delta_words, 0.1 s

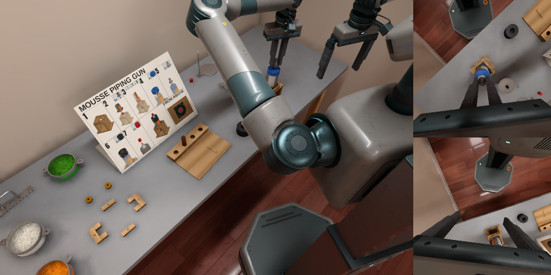R 435 590 737, 0 100 0, -96 0 -29, 128. L 263 677 907, 0 100 0, -98 0 -20, 22. Base. Camera 888, -2 79 61, 100 3 0

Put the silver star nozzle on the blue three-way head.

R tipaway 0 L left 1 down 1 near 1 close 4 B500500500
